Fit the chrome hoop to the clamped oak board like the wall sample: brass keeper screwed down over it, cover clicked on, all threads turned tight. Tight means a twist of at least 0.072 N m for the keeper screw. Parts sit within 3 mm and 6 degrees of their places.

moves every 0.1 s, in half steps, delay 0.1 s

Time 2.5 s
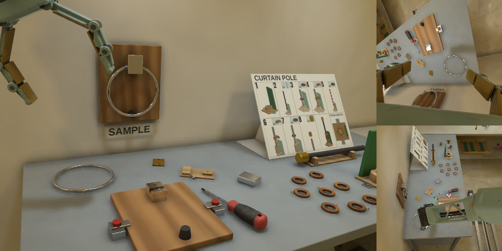C517 R439533414538591517408537509176e409369319

R497524523516554533500
R498524525516554533500
R498526525516556533500
R499526523516556533500
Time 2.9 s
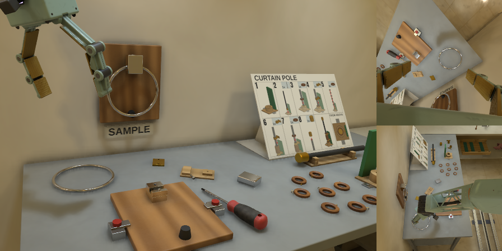C517 R438538420523596515415512551176e416373323

R497526523514556534500
R498528525512556534500
R496528528512556534500
R498526525512556532500
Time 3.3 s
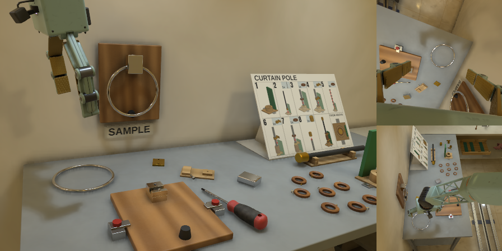C517 R438543424509598517440492580176e423378326

R498528525510556533500
R498532525508556533500
R498534525508558533500
R495532524506558532500
